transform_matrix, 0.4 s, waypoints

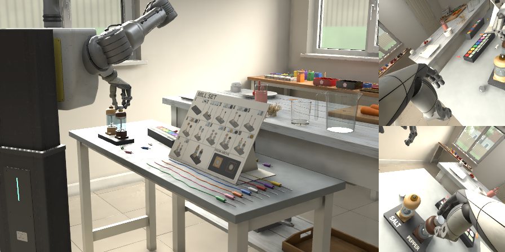R 476 -1 171, 0 0 -100, 96 -30 0, 29, tips 15 28 134, 26 73 136, 7 73 136, -11 43 72. L 702 236 221, -3 -2 -100, -53 84 0, 61, tips 12 -12 134, 25 -89 135, 7 -89 135, -11 -44 71. Base. Camera -1281 -1116 529, 89 39 -22, 40 -92 0
right matrix: 0.295 0.955 0.001 0.476 0.955 -0.295 0.001 -0.001 0.002 0.000 -1.000 0.171; gripper: 0.029; thumb: 0.015 0.028 0.134; index: 0.026 0.073 0.136; middle: 0.007 0.073 0.136; ring: -0.011 0.043 0.072
left matrix: -0.844 -0.535 -0.027 0.702 -0.535 0.845 -0.015 0.236 0.031 0.002 -1.000 0.221; gripper: 0.061; thumb: 0.012 -0.012 0.134; index: 0.025 -0.089 0.135; middle: 0.007 -0.089 0.135; ring: -0.011 -0.044 0.071
base: 0.000 0.000 0.000

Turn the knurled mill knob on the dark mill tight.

right matrix: 0.411 0.912 0.000 0.476 0.912 -0.411 0.001 -0.002 0.001 -0.001 -1.000 0.171; gripper: 0.006; thumb: 0.016 0.040 0.132; index: 0.025 0.066 0.134; middle: 0.007 0.068 0.134; ring: -0.011 0.043 0.069
left matrix: -0.845 -0.535 -0.027 0.702 -0.535 0.845 -0.014 0.235 0.030 0.003 -1.000 0.221
